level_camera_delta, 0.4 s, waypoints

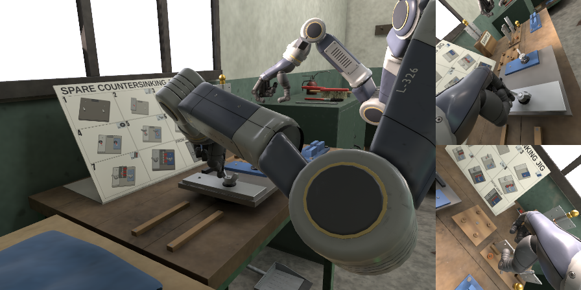R 161 119 941, 0 100 -1, -96 0 26, 22, tips 16 21 107, 17 73 108, 6 44 74, -10 40 66, -22 39 60. L -6 222 625, 5 98 20, -21 21 -96, 0, tips 21 -44 80, 18 -44 123, 6 -43 74, -10 -40 67, -22 -39 60. Base. Camera 296, -1 25 97, 100 4 0

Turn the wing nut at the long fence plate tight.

R501500500t500500500i500500500m500500499r500500500l501500499 L536500502500500500500t500499500i499495502m500500500l500500500 B500500500
